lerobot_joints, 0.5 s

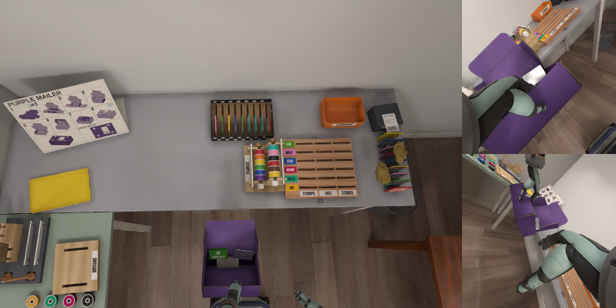R joints 22 83 -41 133 68 -40 28, 357 -227 1015, 10 10 -99, 70 70 14, 80, tips 12 -7 104, 17 86 105, 3 86 105. L joints 41 24 -47 114 69 -119 104, 393 18 991, -21 -11 -97, -97 12 19, 0, tips 12 -39 103, 17 -52 104, 4 -48 104. Torso joints 363. Base. Camera 584 31 2206, 27 0 -96, -2 -100 -1
{"right_j1.pos": 21.7, "right_j2.pos": 83.3, "right_j3.pos": -41.2, "right_j4.pos": 133.4, "right_j5.pos": 67.9, "right_j6.pos": -39.5, "right_j7.pos": 27.9, "right_grip.pos": 100, "right_thumb_x.pos": 12.3, "right_thumb_y.pos": -7.0, "right_thumb_z.pos": 104.1, "right_index_x.pos": 17.5, "right_index_y.pos": 85.9, "right_index_z.pos": 105.1, "right_middle_x.pos": 3.5, "right_middle_y.pos": 85.8, "right_middle_z.pos": 105.1, "left_j1.pos": 40.7, "left_j2.pos": 23.7, "left_j3.pos": -47.4, "left_j4.pos": 114.5, "left_j5.pos": 69.3, "left_j6.pos": -119.0, "left_j7.pos": 104.3, "left_grip.pos": 0, "left_thumb_x.pos": 12.1, "left_thumb_y.pos": -39.0, "left_thumb_z.pos": 103.2, "left_index_x.pos": 17.3, "left_index_y.pos": -52.0, "left_index_z.pos": 103.5, "left_middle_x.pos": 3.9, "left_middle_y.pos": -47.9, "left_middle_z.pos": 104.0, "t1.pos": 363.0, "forward.pos": 0.0, "left.pos": 0.0, "turn_left.pos": 0.0}

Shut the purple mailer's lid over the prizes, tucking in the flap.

{"right_j1.pos": 21.8, "right_j2.pos": 83.1, "right_j3.pos": -41.2, "right_j4.pos": 133.4, "right_j5.pos": 67.8, "right_j6.pos": -39.8, "right_j7.pos": 28.2, "right_grip.pos": 99, "right_thumb_x.pos": 12.4, "right_thumb_y.pos": -6.8, "right_thumb_z.pos": 104.1, "right_index_x.pos": 17.4, "right_index_y.pos": 85.6, "right_index_z.pos": 105.2, "right_middle_x.pos": 3.6, "right_middle_y.pos": 86.0, "right_middle_z.pos": 105.1, "left_j1.pos": 40.8, "left_j2.pos": 23.7, "left_j3.pos": -47.5, "left_j4.pos": 114.5, "left_j5.pos": 69.0, "left_j6.pos": -119.0, "left_j7.pos": 104.2, "left_grip.pos": 0, "left_thumb_x.pos": 12.2, "left_thumb_y.pos": -69.0, "left_thumb_z.pos": 84.2, "left_index_x.pos": 17.1, "left_index_y.pos": -44.3, "left_index_z.pos": 101.2, "left_middle_x.pos": 4.2, "left_middle_y.pos": -30.6, "left_middle_z.pos": 93.7, "t1.pos": 363.1, "forward.pos": 1.6, "left.pos": 0.3, "turn_left.pos": 0.0}
